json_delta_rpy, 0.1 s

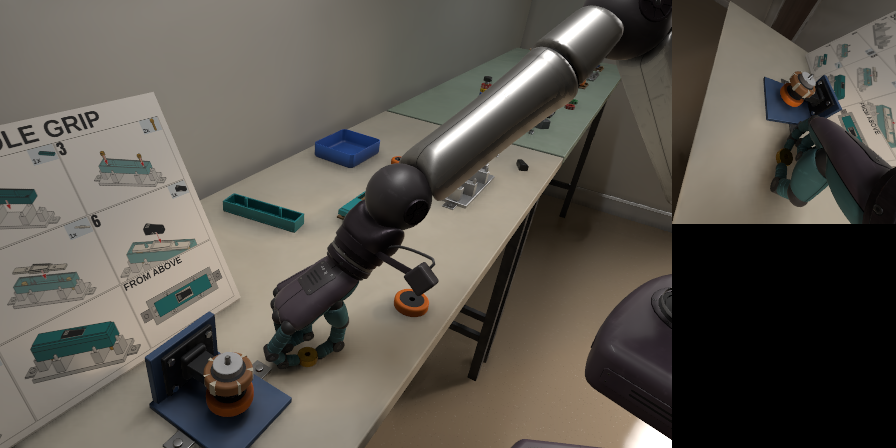R 357 485 796, 0 0 -100, 26 97 0, 10, tips 18 29 106, 18 64 108, 6 45 62, -10 43 56, -22 41 51. Base. Camera 20 760 1263, 63 -58 -52, -64 -76 7

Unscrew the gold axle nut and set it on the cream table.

{"arm": {"position": {"x": 0.1, "y": -0.3, "z": 0.5}, "grip": 0.00, "thumb": {"thumb_x": 1.0, "thumb_y": -4.0, "thumb_z": 1.0}, "index": {"index_x": 0.0, "index_y": 5.0, "index_z": 2.0}}}
